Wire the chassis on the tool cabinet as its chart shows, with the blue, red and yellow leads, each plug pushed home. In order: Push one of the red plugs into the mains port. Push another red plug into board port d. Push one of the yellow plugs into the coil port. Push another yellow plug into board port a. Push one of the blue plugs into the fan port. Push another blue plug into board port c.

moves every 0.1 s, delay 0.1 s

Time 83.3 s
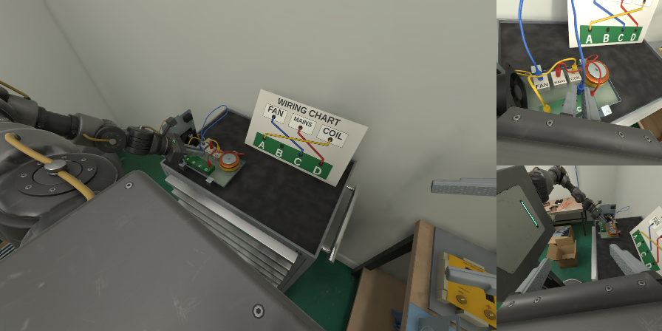C551 R561563276416542534536496593110e644574210 L456643379571561535545499411011e374553328 E539551

hold
L500501499
hold
hold
L500502498
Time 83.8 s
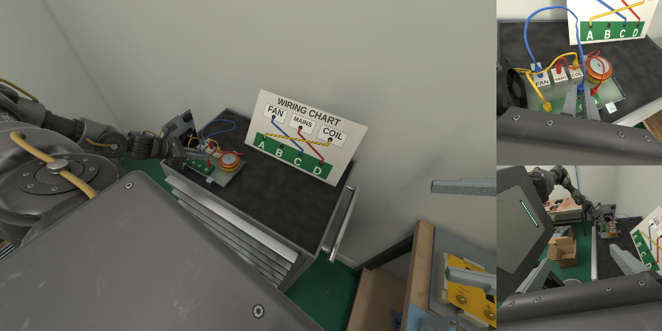C551 R561563276416542534536496593110e644574211 L455645379571560536545500411011e374554329 E539551

L500505496
L500508496501500500500
L500509496
L500509498
L500509499
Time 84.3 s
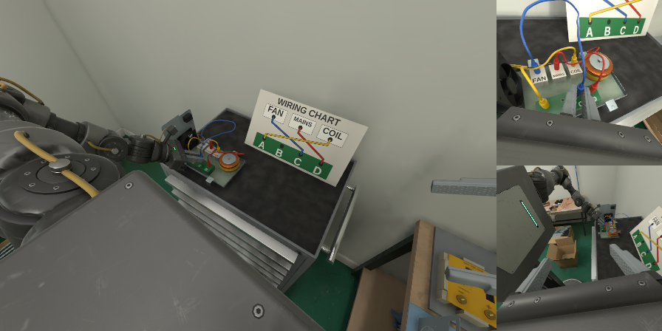C551 R561563276416542534536496593110e644574211 L455648377571560536545500411011e376555331 E539551

L500510500
L500511500
L500511500
L500513500
hold
